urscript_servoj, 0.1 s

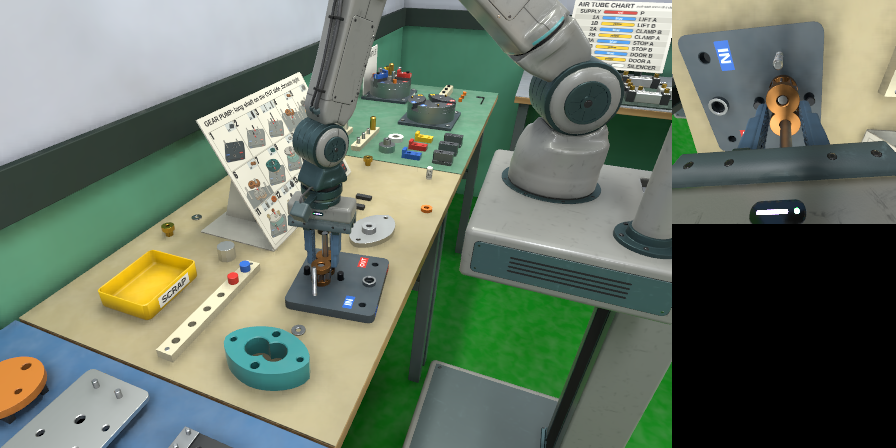R joints -19 42 16 123 -33 20 -37, 410 220 61, 0 0 -100, 99 15 0, 34. Torso joints 614. Base. Camera 113 831 550, 35 -78 -52, -91 -40 0
servoj([-0.3314, 0.7274, 0.2711, 2.1412, -0.5678, 0.3408, -0.6462])
rq_move(177)
set_torso([0.614])
set_base([0.000, 0.000, 0.0000])

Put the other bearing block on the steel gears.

servoj([-0.3372, 0.7337, 0.2645, 2.1403, -0.5707, 0.3341, -0.6421])
rq_move(197)
set_base([0.000, 0.000, -0.0003])
